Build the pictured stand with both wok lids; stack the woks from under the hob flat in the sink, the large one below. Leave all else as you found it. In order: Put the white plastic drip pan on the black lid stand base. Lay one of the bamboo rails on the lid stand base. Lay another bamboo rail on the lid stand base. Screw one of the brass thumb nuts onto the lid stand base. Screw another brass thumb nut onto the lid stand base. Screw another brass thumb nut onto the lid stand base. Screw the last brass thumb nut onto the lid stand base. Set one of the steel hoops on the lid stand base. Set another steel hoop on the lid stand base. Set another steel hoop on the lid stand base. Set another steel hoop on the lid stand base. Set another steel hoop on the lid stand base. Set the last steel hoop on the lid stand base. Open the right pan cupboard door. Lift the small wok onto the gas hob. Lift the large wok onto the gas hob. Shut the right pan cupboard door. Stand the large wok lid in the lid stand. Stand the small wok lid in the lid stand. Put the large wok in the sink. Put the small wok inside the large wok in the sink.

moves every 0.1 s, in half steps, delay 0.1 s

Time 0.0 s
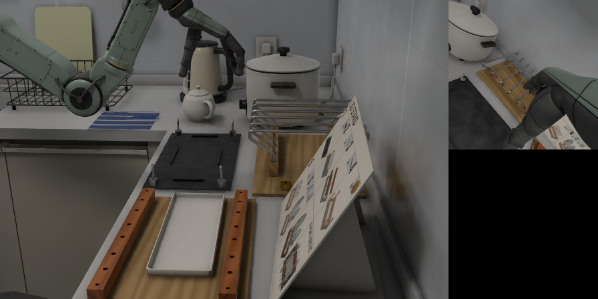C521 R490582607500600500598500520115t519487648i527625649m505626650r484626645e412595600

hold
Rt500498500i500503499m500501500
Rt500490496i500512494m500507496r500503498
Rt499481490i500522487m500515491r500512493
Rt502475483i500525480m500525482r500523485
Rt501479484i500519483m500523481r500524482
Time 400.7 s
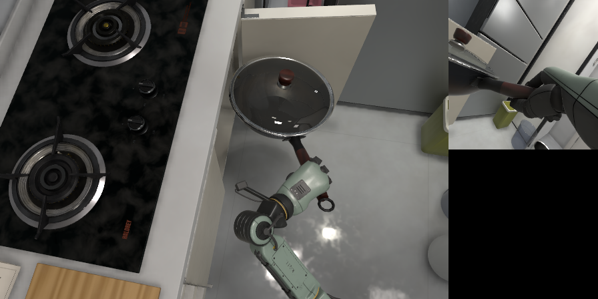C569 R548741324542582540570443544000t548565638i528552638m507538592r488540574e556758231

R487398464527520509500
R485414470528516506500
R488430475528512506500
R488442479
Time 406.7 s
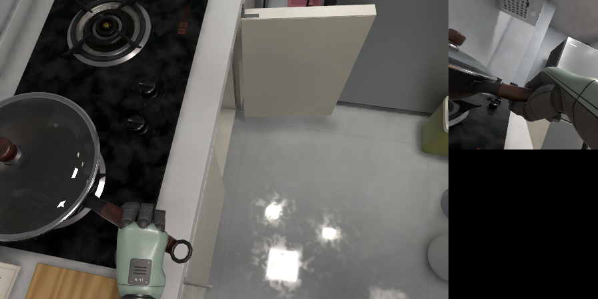C569 R453678286488565575520427566000t547557641i528553638m507538595r486540579e513728208

Rt478464506i501528509m500549545r498550554
Rt483474504i499521505m500536521r498538527
Rt492479501i498519502m498520506r500522507
Rt495484500i498519501m499515502r500516503
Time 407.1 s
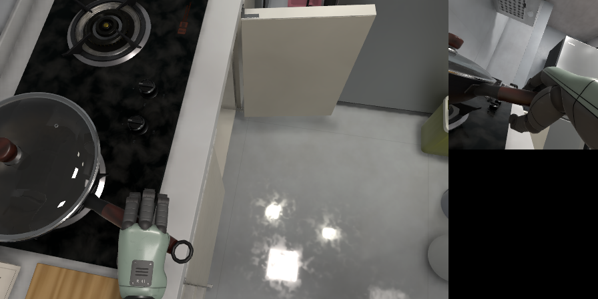C569 R454677286486564576522427565042t525523649i529583649m506586648r484585642e514729208

Rt497485499i499517500m499515501r500516502
Rt497486500i500515500m500515501r500516501
Rt498488500i500512500m500513500r500514500
Rt499490500i500512500m500512500r500513500
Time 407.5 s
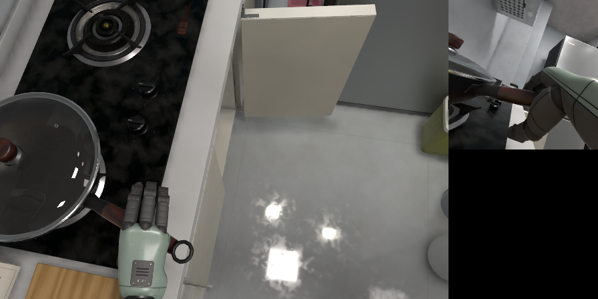C569 R453678286486563576522427565081t520505649i528605650m505604650r484604645e514729208

Rt500494500i499507500m500512499r500511500
Rt501492499i500507500m500512500r500509500
Rt500492499i500506500m500510500r500508500
Rr500507500
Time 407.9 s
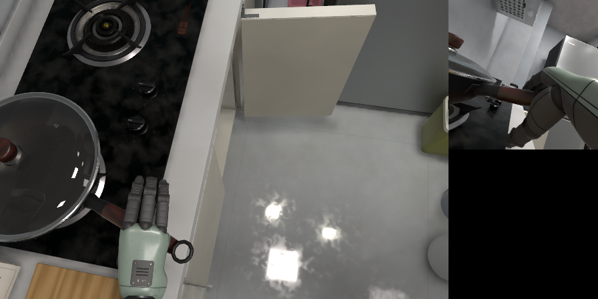C569 R453678286486563576522427565106t520493649i527617650m505620650r484619646e514729208

Ri500503499
Rt500499500i500503499
R497482495
R491454487
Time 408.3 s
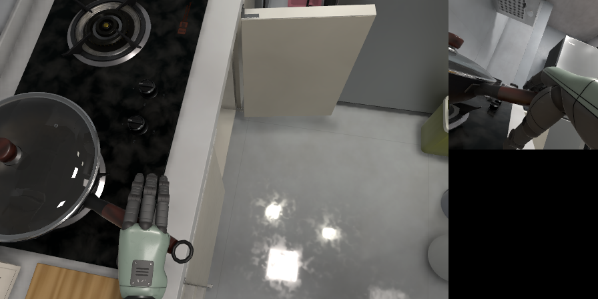C569 R453678286486564576522427565115t519487648i527623650m505626650r484626646e514729208

R487428478
R484410472
R483400470
R485398474
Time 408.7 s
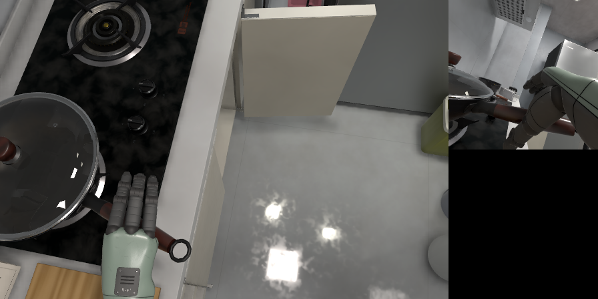C569 R451664281486563576522427565115t519487647i527625649m505626650r484626646e508719206

R502410495498498501500
R523424524496494500500
R546452553494488501500
R564484571493484499500
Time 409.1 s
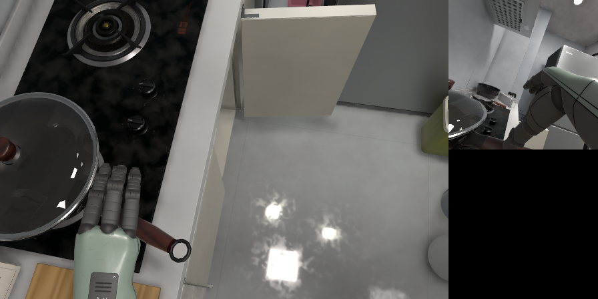C569 R451644280485565575521428566115t519487647i527625649m505626650r484626646e502703207

R572512573493480499500
R573532566494480496500
R571550554496480496500
R568566542496480496500
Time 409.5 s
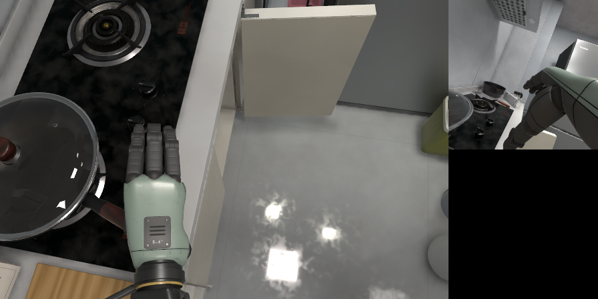C569 R465645295476569568510432573115t519487647i527625649m505626650r484626646e509708223

R563578533497480495500
R561582528496480493500
R560584526496480493500
R559584524496482493500
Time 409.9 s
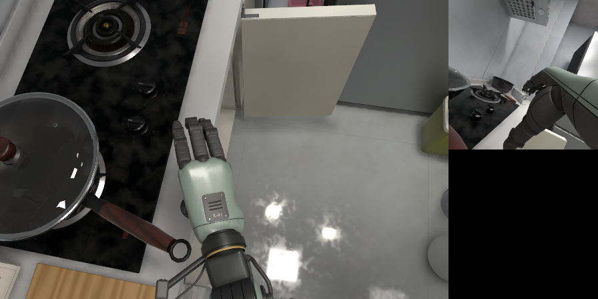C569 R479662303468572562495433574115t519487647i527625649m505626650r484626646e522725234

R560584522496482493500
R559584520496482493500
R560584522495482494500
R557584521495480494500
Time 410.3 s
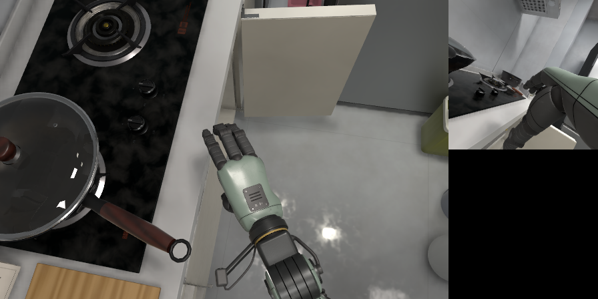C569 R492680308464575556481435574115t519487647i527625649m505626650r484626646e540741239

R557584521495482494500
R559584520495482494500
R559584520494482496500
R560584517494482496500
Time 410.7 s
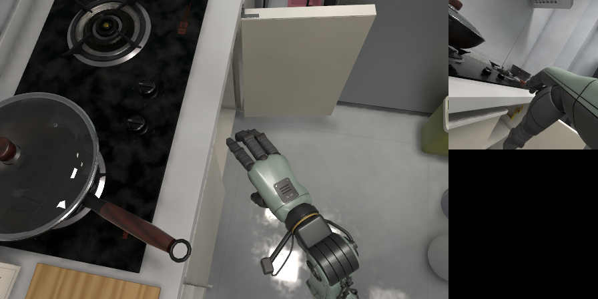C569 R505699312460578548467439572115t519487647i527625649m505626650r484626646e559754240

R560584517494484496500
R558586518494484496500
R558586518493484499500
R560584517491484500500
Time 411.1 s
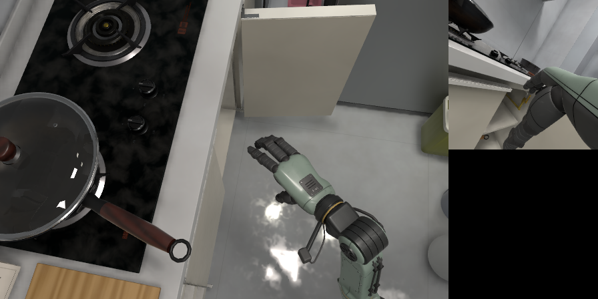C569 R518718315457581539456443569115t519487647i527625649m505626650r484626646e577764235

R560584517491486500500
R560584517494486501500
R555578515494488501500
R548568512494490501500
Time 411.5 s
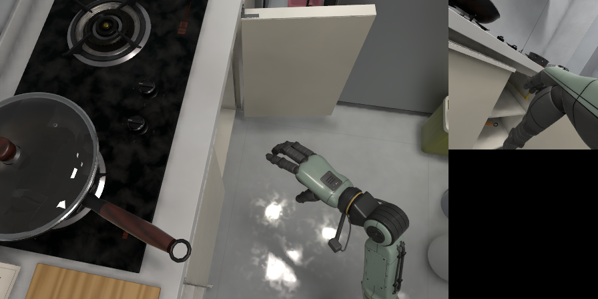C569 R531737319452583529448447567115t519487647i527625649m505626650r484626646e589770228

R533546508496492500500
hold
hold
hold
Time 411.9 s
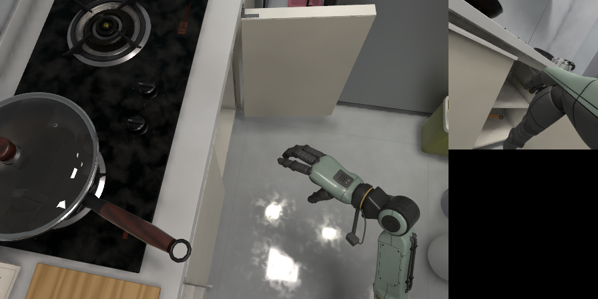C569 R538747321450583524445448565115t519487647i527625649m505626650r484626646e594771225

R500500500
R500502500
R501504502
hold
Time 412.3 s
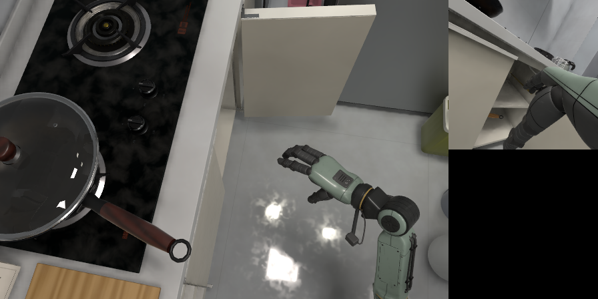C569 R538747320451584524445449565115t519487647i527625649m505626650r484626646e594771225

R500502500
hold
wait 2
R500506500e500506500
R500516500e500518500
